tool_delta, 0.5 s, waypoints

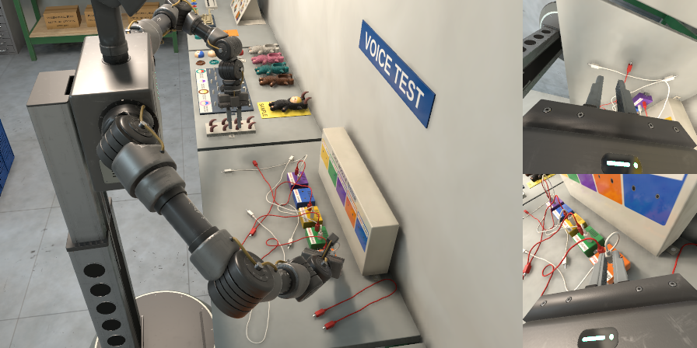R 200 1008 945, 33 50 80, 92 0 -38, 12. L -97 934 1538, 5 94 -34, 97 3 24, 24. Base. Camera 1086, 0 60 80, 100 0 0

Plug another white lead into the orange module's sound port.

R483500511500500500488 L500500500 B500500500
